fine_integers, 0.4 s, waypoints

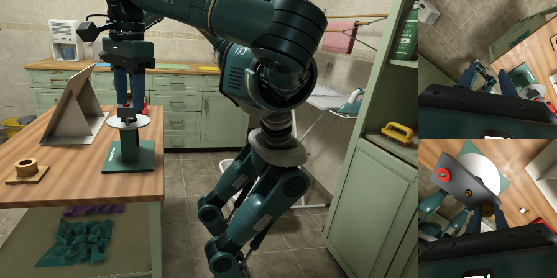R 475 -93 231, -1 0 -100, 83 -56 0, 27. L 422 318 315, 1 0 -100, 62 -79 1, 52. Base. Camera 353 859 469, -17 -90 -40, -99 16 6
47539,-9260,23099,-27700,-14766,68,2711,42164,31780,31530,29671,10249,196,5158,0,0,0

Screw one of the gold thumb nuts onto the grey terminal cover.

47608,-9299,23110,-27678,-14772,83,4111,42179,31787,31494,29715,10127,148,5158,-3,12,3
